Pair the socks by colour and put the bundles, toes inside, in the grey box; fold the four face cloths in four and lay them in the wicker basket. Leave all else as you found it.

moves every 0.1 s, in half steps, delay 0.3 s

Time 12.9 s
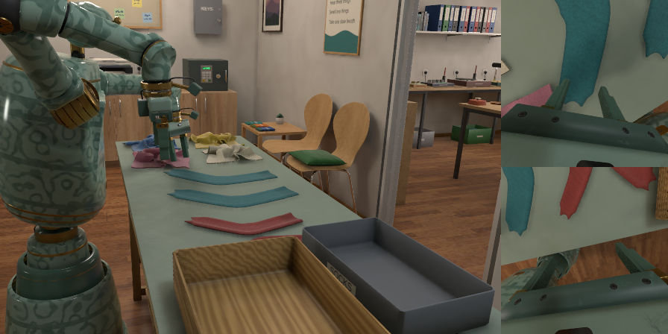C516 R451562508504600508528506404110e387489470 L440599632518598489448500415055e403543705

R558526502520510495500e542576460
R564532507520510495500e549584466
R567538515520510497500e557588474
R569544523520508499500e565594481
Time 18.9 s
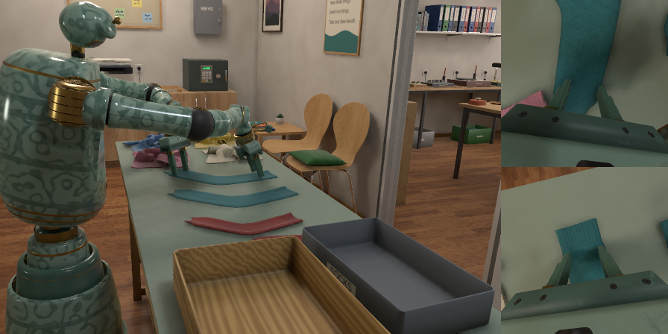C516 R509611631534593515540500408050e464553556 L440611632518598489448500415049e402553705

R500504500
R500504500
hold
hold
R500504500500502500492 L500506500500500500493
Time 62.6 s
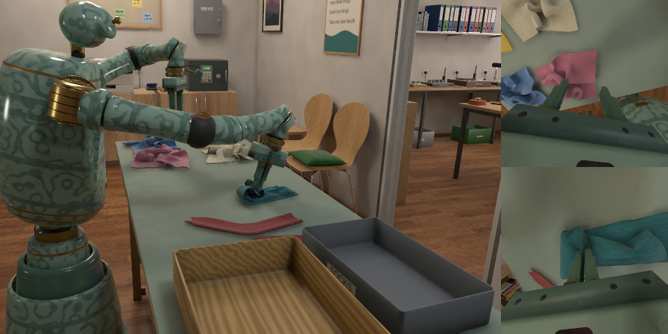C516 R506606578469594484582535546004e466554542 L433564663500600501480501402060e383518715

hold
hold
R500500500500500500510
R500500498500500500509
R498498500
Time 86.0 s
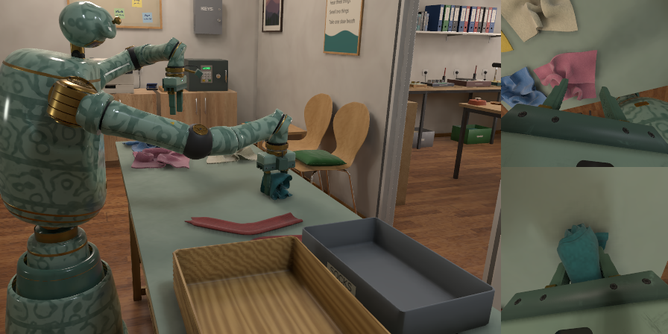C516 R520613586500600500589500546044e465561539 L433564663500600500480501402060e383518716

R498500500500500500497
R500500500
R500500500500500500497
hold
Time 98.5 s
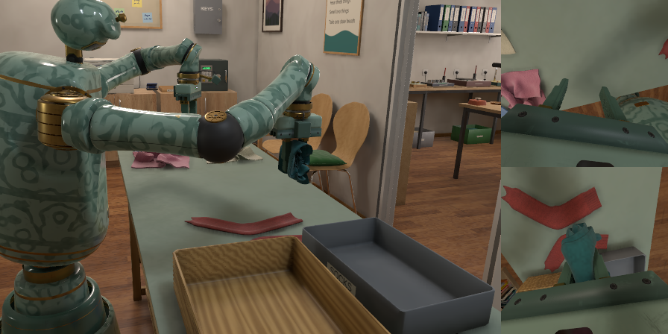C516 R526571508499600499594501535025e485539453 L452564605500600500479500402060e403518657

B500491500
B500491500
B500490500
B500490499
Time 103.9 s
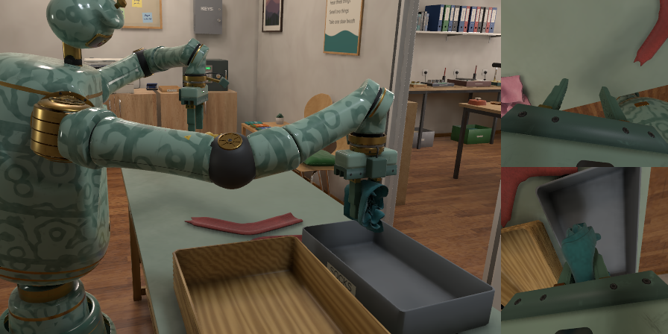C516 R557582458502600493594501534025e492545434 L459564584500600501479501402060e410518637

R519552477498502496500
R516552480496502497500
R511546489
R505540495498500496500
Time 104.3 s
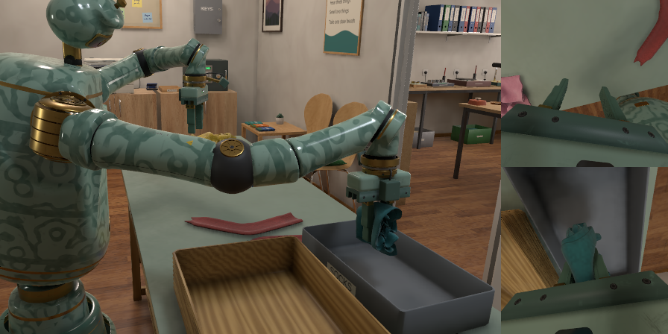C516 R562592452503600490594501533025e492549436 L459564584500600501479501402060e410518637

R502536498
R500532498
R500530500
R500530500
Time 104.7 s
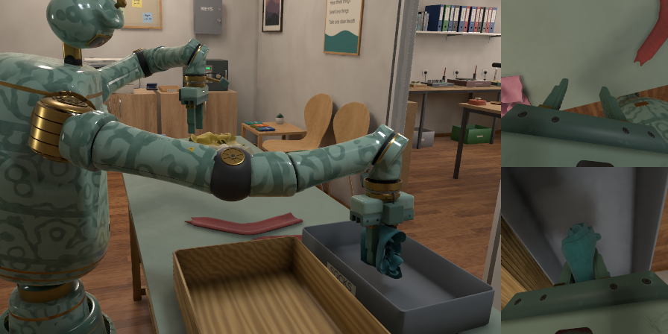C516 R563601451504599488594500533025e492552437 L459564584500600501479501402060e410518637

R500526500
R500522500
R498520500
R498518500
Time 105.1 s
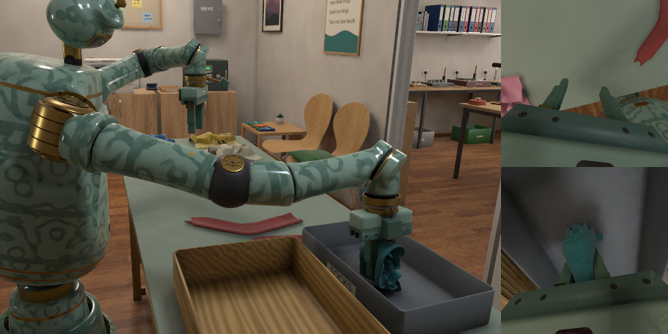C516 R564608451504599488594500533025e491555438 L459564584500600501479501402060e410518637

R500510500
hold
hold
R498502500500500500511
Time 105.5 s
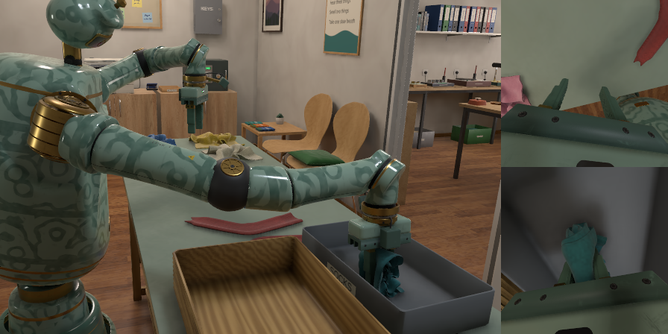C516 R563611451504599488594500533025e491556438 L459564584500600501479501402060e410518637

hold
hold
R500498500
R500498500500500500511
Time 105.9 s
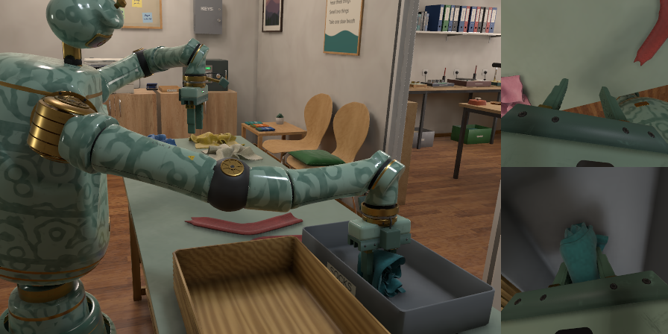C516 R563612451504599488594500533037e491557438 L459564584500600500479501402060e411518637

hold
R498498500500500500511
R498496498
R500494498500500500511
R500494500
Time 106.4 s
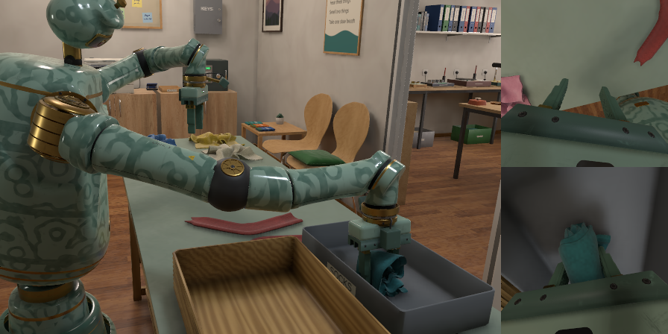C516 R564611451504599488594500533058e491557438 L459564584500600501479501402060e410518637

R498494500500500500511
R498492500
R500492500500500500511
R500490500
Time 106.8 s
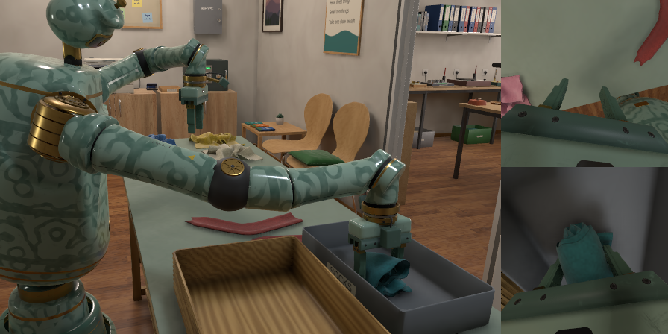C516 R563611451504599488594500533080e491556438 L459564584500600501479501402060e410518637

R500488500500500500510
R498486498
R498484500500500500504
R498480500
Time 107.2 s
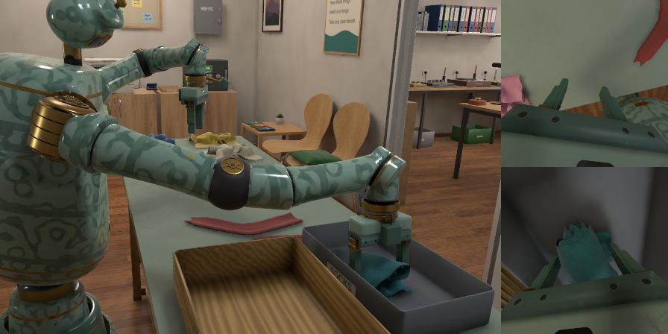C516 R564609451504599488594500533102e491555438 L459564584500600501479501402060e410518637

R498472500
R498464500
R496454500
R494448503
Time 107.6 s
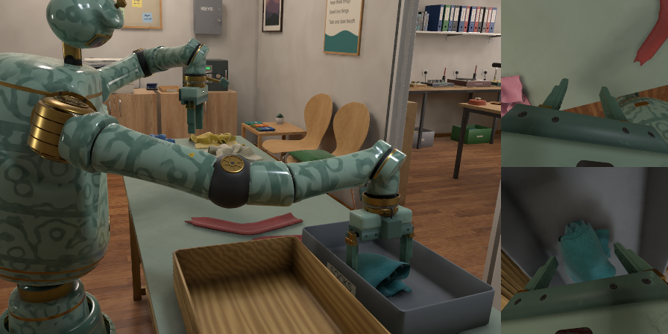C516 R563605451504599488594500533106e491554437 L459564584500600501479501402060e410518637

R494442503
R494436503
R496448502
R498474500
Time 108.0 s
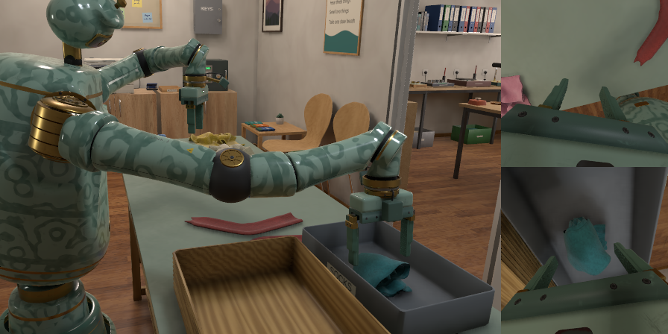C516 R563595451505599488594500533106e492550436 L459564584500600501479501402060e410518637

hold
hold
hold
R487490508502514502494
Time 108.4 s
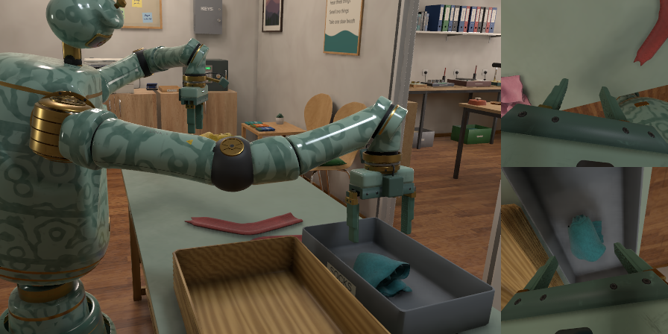C516 R562586452504599488594500533106e492547436 L459564584500600501479501402060e410518637

R475480513504528502488
R471476514504532500500
R469478512504534502495
R469480514504534502500
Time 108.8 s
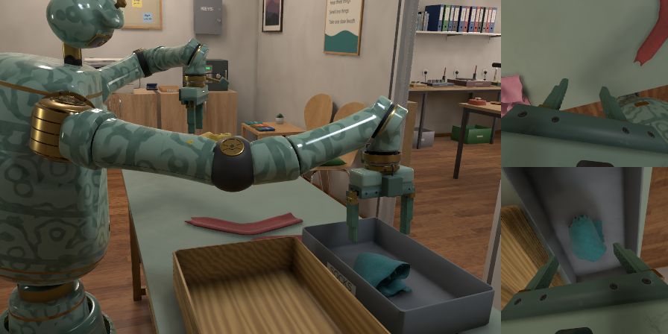C516 R561585453503599489597500526094e492547434 L459564584500600500479501402060e410518637

R469480514504534502494
R467480512504534502500
R467482512504534503494
R467486512506534503500
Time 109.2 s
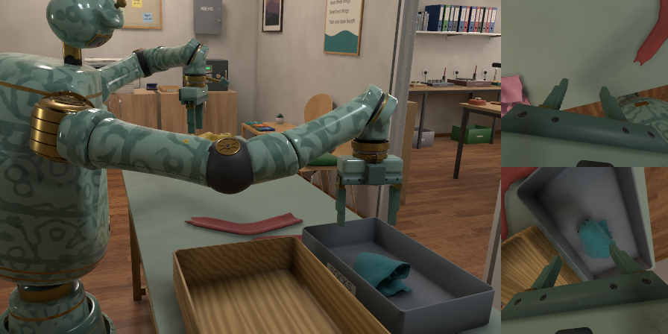C516 R555581456502600491600498501083e491545429 L459564584500600500479500402060e410518637

R467490512506534501495
R465492512504536502500
R463494513504536502496
R465496512504534502500
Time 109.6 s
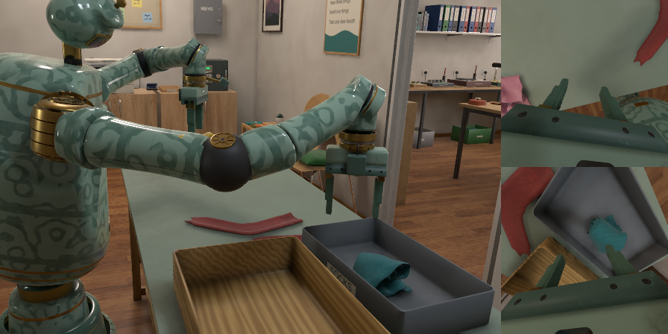C516 R548577459500600494597499476072e489543423 L459564584500600500479500402060e410518637

R463498513504532500500
R461498513504532498500
R459500513505534495495
R459500513505534495500
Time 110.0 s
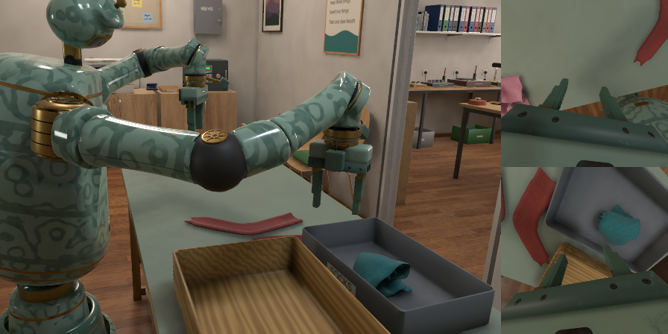C516 R541576461500600497587499451068e486541417 L459564584500600500479500402060e410518637

R457502513504534498497
R458502515504534498500
R456504515503532496497
R455504513503532496500
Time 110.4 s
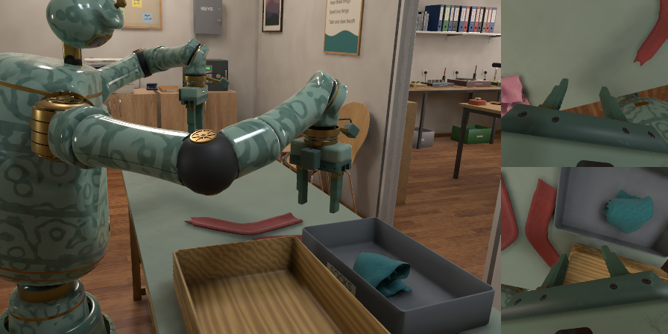C516 R532577464504600500572497431060e483540411 L459564584500600500479500402060e410518637

R455504512504534498497
R457504511504534498500
R459504511503532496500
R459506509503532496500
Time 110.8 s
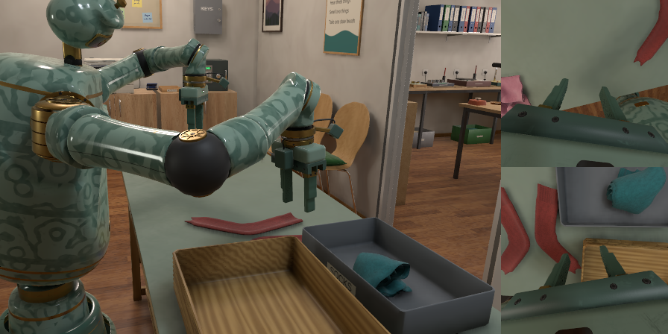C516 R523578468508600501552496415054e480538407 L459564584500600500479500402060e410518637

R459506507503532496495
R461506507503532496500
R462508505504534498497
R466508500504532498500
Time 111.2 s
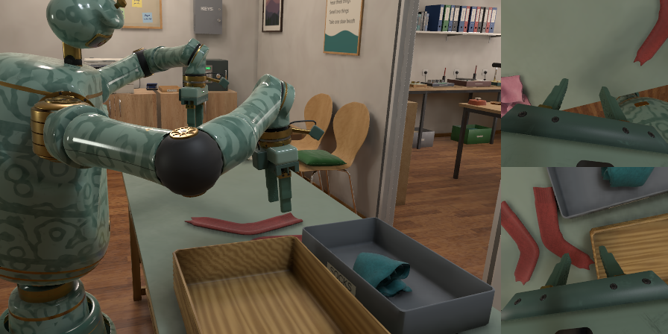C516 R514579470513599501528497404049e477537404 L459564584500600500479500402060e410518637

R468508500503532496500
R469514498502534496500
R473520495500534496497
R473528495500532496500
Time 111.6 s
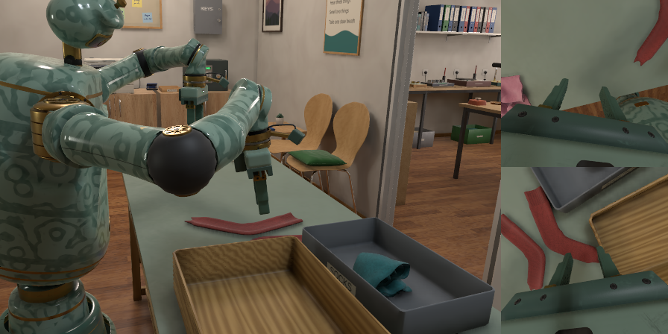C516 R506581471517599500503499400046e476536401 L459564584500600500479501402060e410518637

R473536495497532494500
R475544495497532494500e505520505
R475550495500534496500
R477552495500534496500
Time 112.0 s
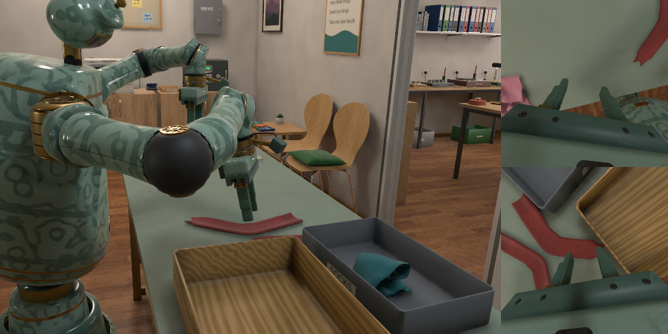C516 R500586470520598495478500403043e475537401 L459564584500600500479501402060e410518637

R479550494498530496497
R485530496498518498500
R494510499500506498500
R498500500
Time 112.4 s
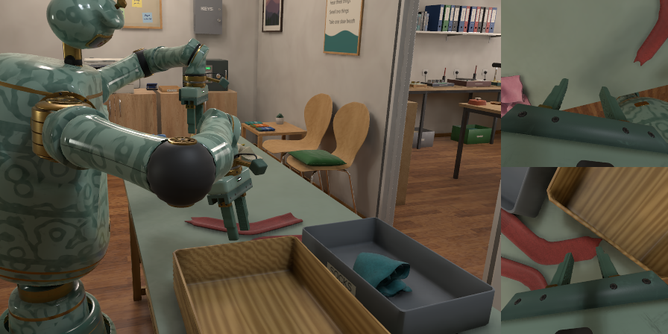C516 R495598469522597488454500411042e477542403 L459564584500600501479501402060e411518637

hold
hold
hold
R500516500
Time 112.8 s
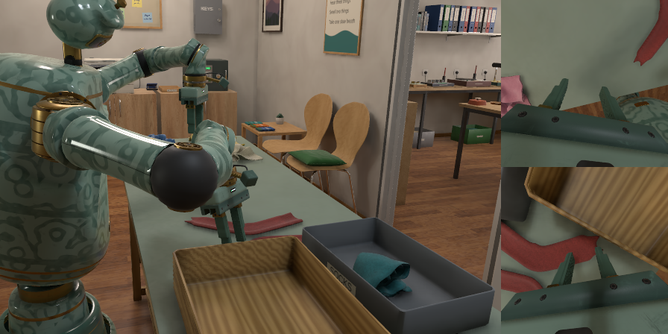C516 R494600468523597487449500414040e477542403 L459564584500600501479501402060e411518637

R502532502
R502536504
R502532504
R500526502
R498520500
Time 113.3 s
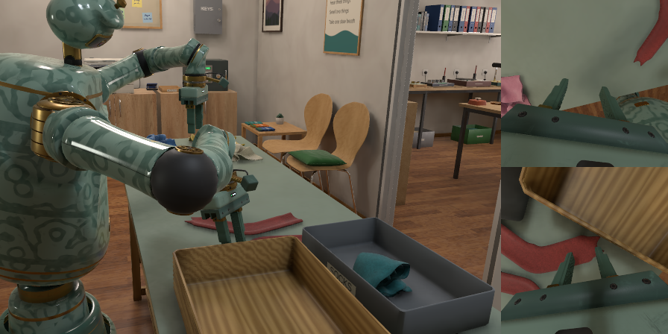C516 R494605469522597487449500414040e477545404 L459564584500600501479501402060e411518637

R498516500
R500514500
R500512500
R500508500
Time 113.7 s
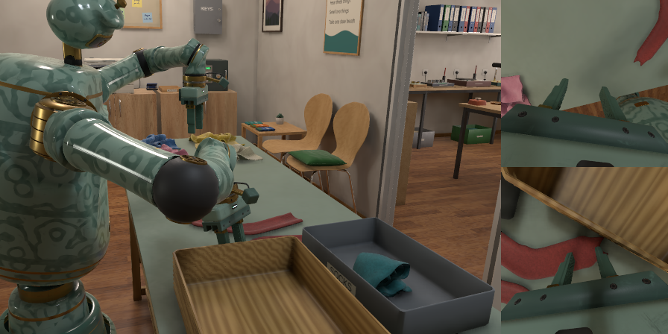C516 R495610469523597487450500414040e477548404 L459564584500600501479501402060e411518637

hold
hold
hold
R498500500500500500490
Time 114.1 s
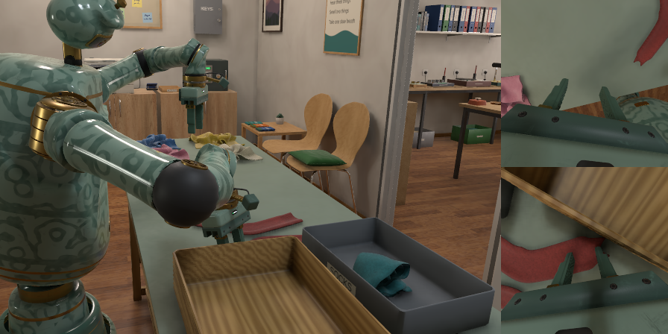C516 R495613469523597487450500414040e477549405 L459564584500600501479501402060e411518637

R498500500500500500490
R500500500500500500490
hold
hold
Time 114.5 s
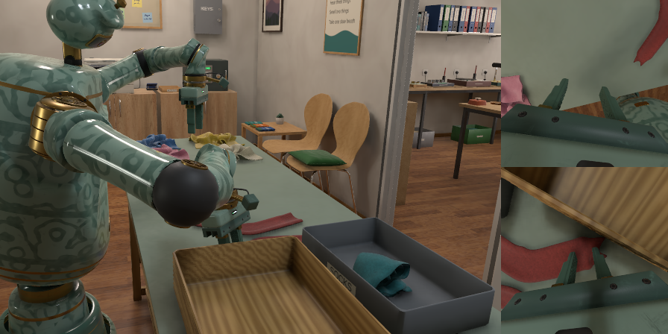C516 R495613469523597487450500414030e477549405 L459564584500600501479501402060e411518637

hold
R500500498500500500490
R498500498500500500490
R498500500500500500495
R500500500500500500495
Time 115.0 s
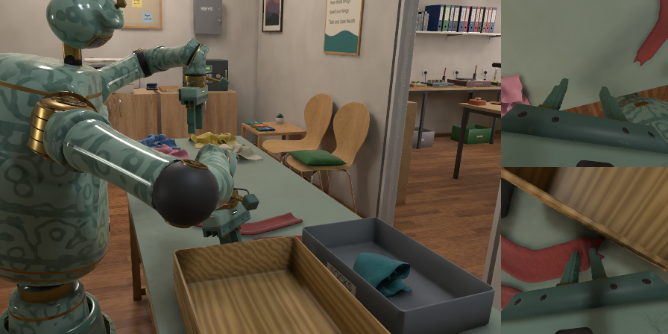C516 R495613469522597487450500414010e477549405 L459564584500600501479501402060e411518637

hold
hold
hold
hold
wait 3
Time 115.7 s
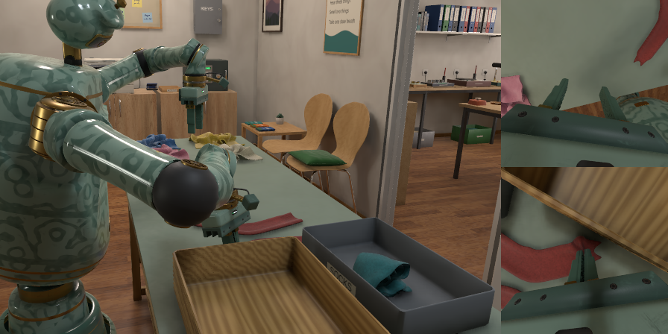C516 R495613469522597487450500414003e477549404 L459564584500600501479501402060e411518637

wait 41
R500472504504500502500
R503444510506500503500
R505434511509500505500
R506434513509500505500
R508436513507500505500
R510436513506500503500
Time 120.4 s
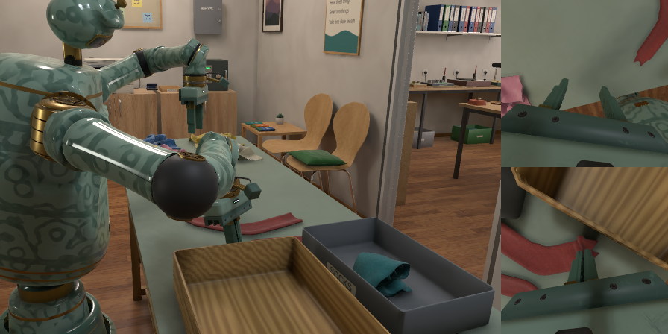C516 R495603471520598491450503414003e477544403 L459564584500600501479501402060e411518637

R512436515510496503500
R512436517512494501500
R514436518510494501500
R519436520510492501500
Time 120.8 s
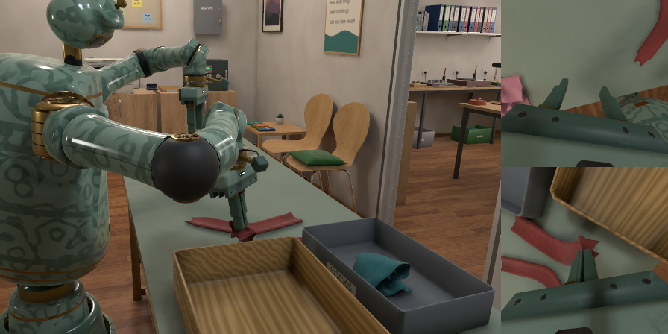C516 R498589474518598498450507413003e477538403 L459564584500600500479501402060e411518637

R521436522512492501500
R521438522512492501500
R521440522512492501500
R521442524512492499500
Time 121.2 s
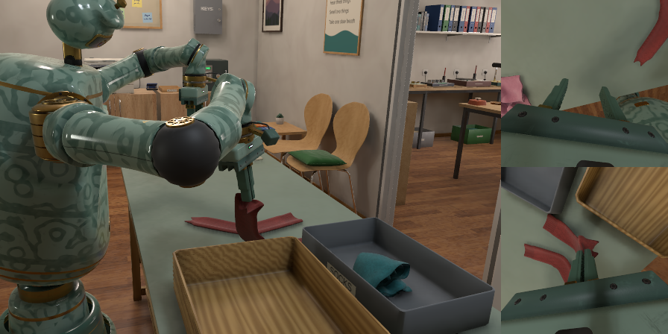C516 R502575478517598507455514412003e478533404 L459564584500600501479501402060e411518637

R521446524512492499500
R521448522510490499500
R519450522505482493500
R519450524501472488500
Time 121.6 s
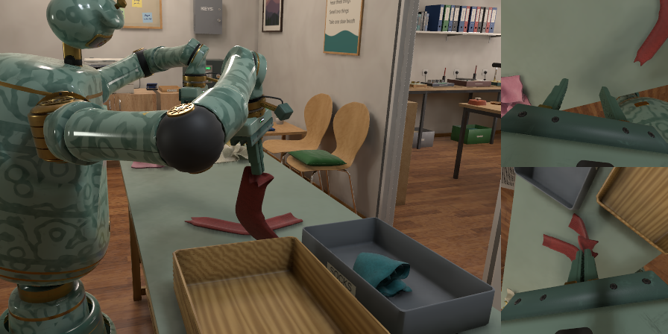C516 R507562483516597517461522411003e479529407 L459564584500600501479501402060e411518637

R519450524498468486500
R519450524498470484500
R517454524500470486500
R517458524500470486500
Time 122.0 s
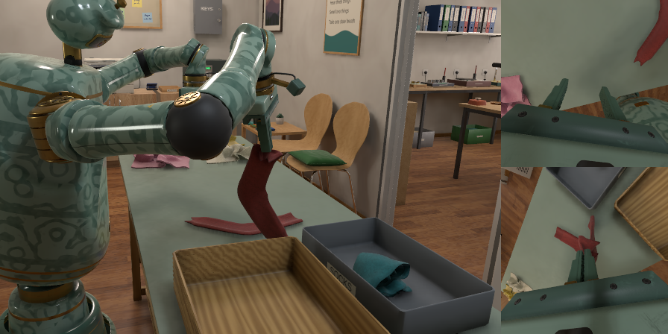C516 R511551489519596522480525405003e482525412 L459564584500600501479501402060e411518637

R517466526498468486500e516502528
R515476524498468486500
R513488525494470487500
R513494525491472489500
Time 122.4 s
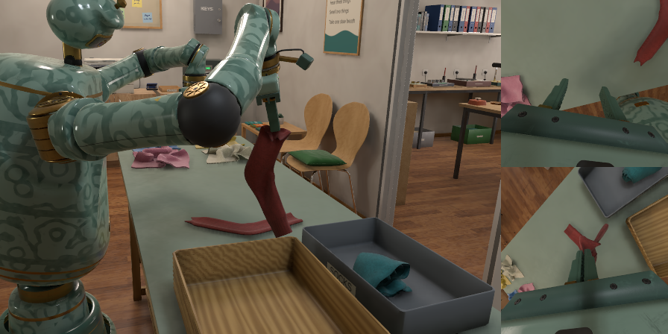C516 R515542494523594526505525403003e485523418 L459564584500600501479501402060e411518637

R511498527489472491500
R511500527485472492500
R511498527483472492500
R509498525483472492500
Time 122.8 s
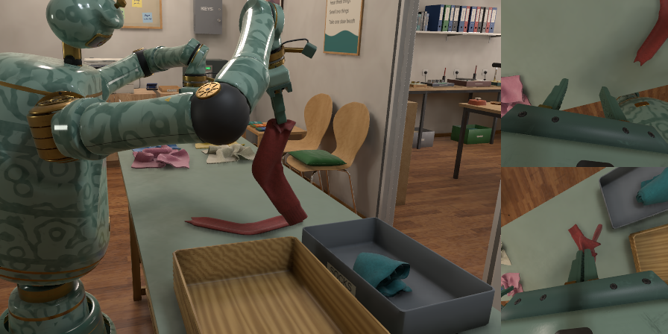C516 R518540500524594525529518406003e488524425 L459564584500600501479501402060e410518637

R509500525485470492500
R509500527485470492500
R507500527485472492500
R507498527485472492500
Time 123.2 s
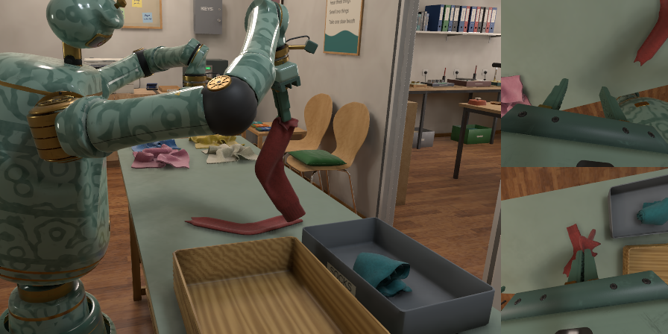C516 R521540506524595518550504414003e491522434 L459564584500600501479501402060e410518637

R507498527483472492500e508502547
R507500527483472492500e505500544
R508500529485472492500e503496540
R506500530485472492500e501494538
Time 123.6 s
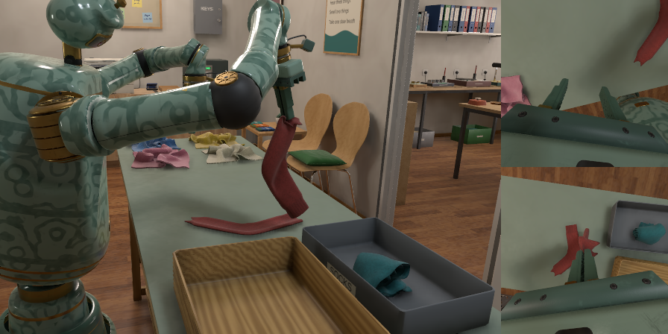C516 R523540512526596511568490427003e492521443 L459564584500600501479501402060e411518637

R504500530485472492500e498488534
R504500530483472492500e499494538
R503500528483472492500e499496538
R504500530485470492500e496490533
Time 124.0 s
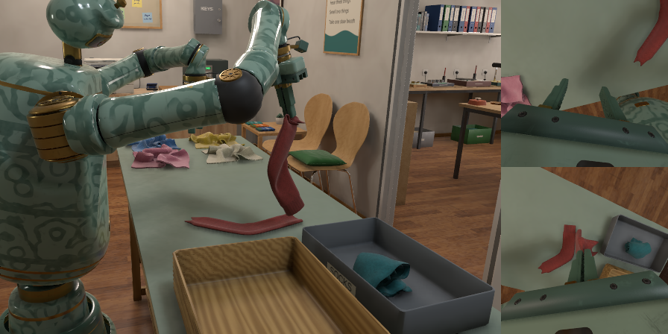C516 R524540519529596505581479445003e493520452 L459564584500600501479501402060e410518637

R502500530485470492500
R499500528485472492500
R502502530485472494500
R502502532485472492500e494494533
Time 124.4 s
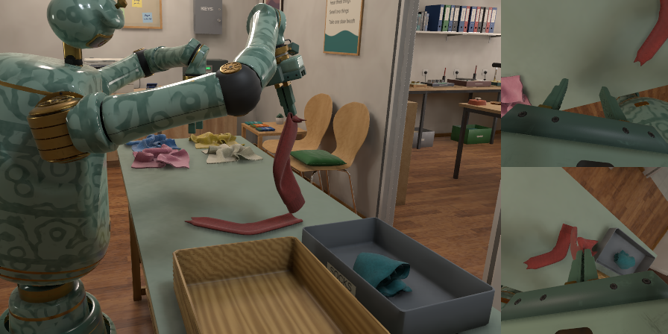C516 R525541525534594500589468468003e492518460 L459563584500600501479501402060e410518637

R498502532485470492500
R497500527485472492500
R498500516491484495500
hold
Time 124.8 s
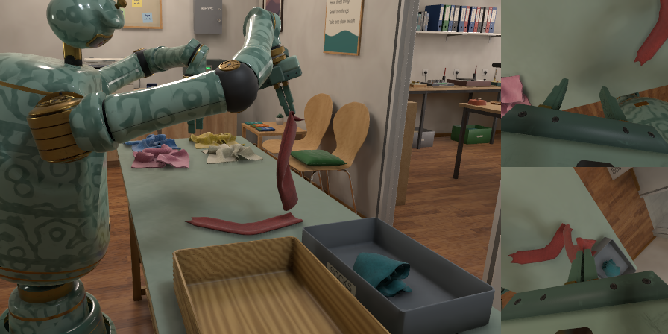C516 R526541532539592496592461493003e491518468 L459564584500600501479501402060e411518637

hold
R500498498500500500500
hold
hold
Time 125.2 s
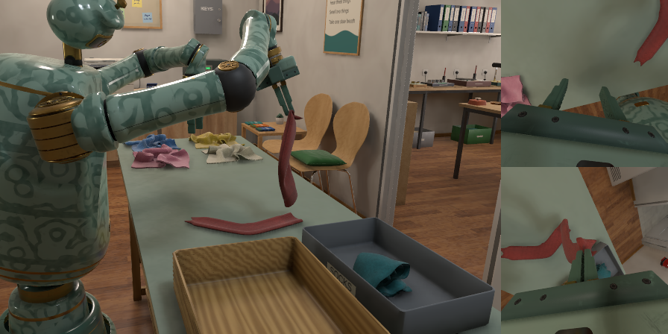C516 R525541534541591495591459501003e490518470 L459564584500600501479501402060e411518637

hold
hold
hold
hold
